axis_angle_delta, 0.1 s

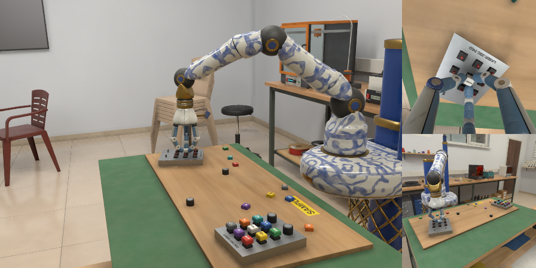R 578 -210 60, 4 4 -100, 32 95 5, 17, tips 0 -15 146, 14 9 146, -15 9 146. Base. Camera 892 1092 462, -27 -93 -25, -96 28 -4

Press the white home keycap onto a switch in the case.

position: 0.0 0.0 -0.6; rotation: 0.94 -0.35 0.00 2.1; gripper: 0.1; thumb: 0.0 0.7 -0.3; index: -1.2 -0.5 -0.6; middle: 1.3 -0.5 -0.6
base: 0.0 0.0 0.0
